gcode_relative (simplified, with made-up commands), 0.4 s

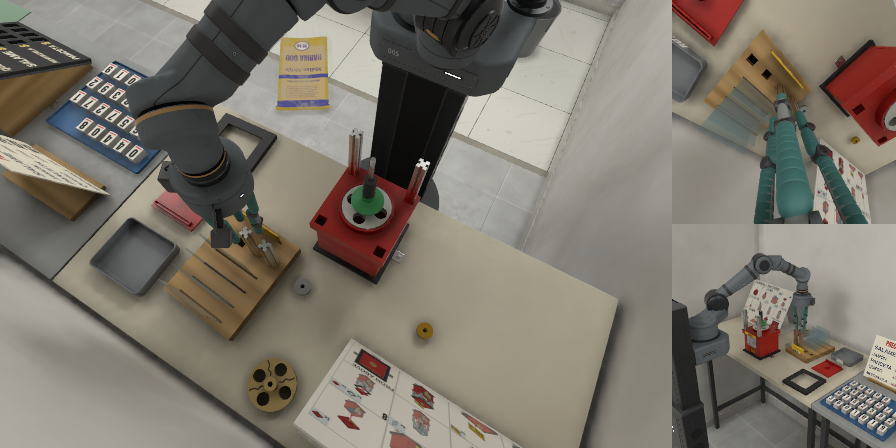R 614 -89 163, -1 0 -100, -100 8 1, 35. Base. Camera 755 191 754, -35 -21 -91, -50 86 -1

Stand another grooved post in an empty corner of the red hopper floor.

G91 G1 X0.0 Y0.2 Z-33.1 A0.3 B0.0 C-0.4 S34.7
